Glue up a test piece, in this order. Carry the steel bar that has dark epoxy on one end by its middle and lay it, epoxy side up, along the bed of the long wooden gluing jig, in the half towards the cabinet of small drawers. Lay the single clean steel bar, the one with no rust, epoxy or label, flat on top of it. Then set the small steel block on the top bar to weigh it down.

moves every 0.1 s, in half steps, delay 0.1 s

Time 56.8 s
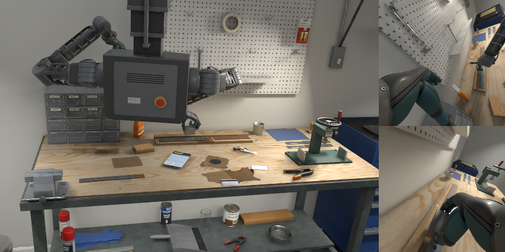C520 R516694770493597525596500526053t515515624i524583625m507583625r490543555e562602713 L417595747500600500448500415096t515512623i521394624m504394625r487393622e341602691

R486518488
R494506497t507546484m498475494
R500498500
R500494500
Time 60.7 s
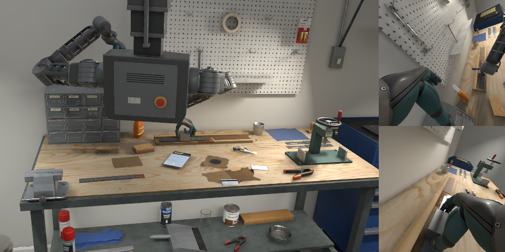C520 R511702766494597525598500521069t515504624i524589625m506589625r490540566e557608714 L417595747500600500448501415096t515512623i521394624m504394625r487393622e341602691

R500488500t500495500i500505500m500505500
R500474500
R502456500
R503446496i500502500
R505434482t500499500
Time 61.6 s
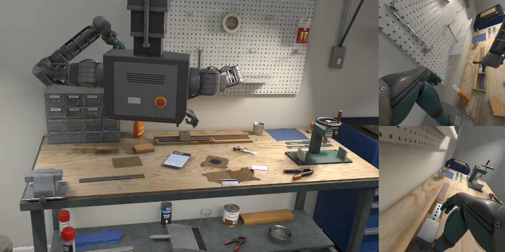C520 R513684759494597525598501521080t515499624i524594625m506594625r490540566e565598712 L417595747500600501448501415096t515512623i521394624m504394625r487393622e341602691

R510486463
R505492482
hold
hold
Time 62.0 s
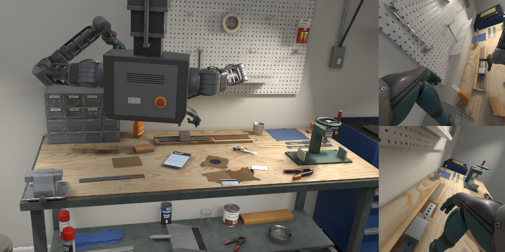C520 R515680751494597525598501521080t515499624i524594625m506594625r490540566e569596710 L417595747500600500448501415096t515512623i521394624m504394625r487393622e341602691

hold
hold
hold
hold
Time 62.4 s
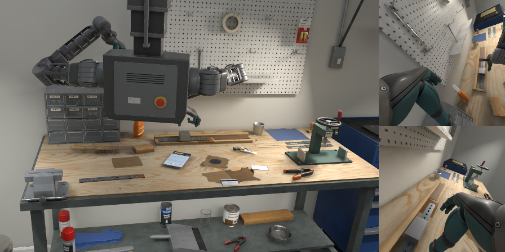C520 R515680751494597525598500521080t515499624i524594625m506594625r490540566e569596710 L417595747500600500448501415096t515512623i521394624m504394625r487393622e341602691

hold
hold
hold
hold
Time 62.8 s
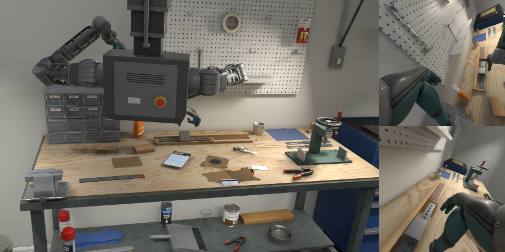C520 R515680751494597525598500521080t515499624i524594625m506594625r490540566e569596710 L417595747500600501448501415096t515512623i521394624m504394625r487393622e341602691

done
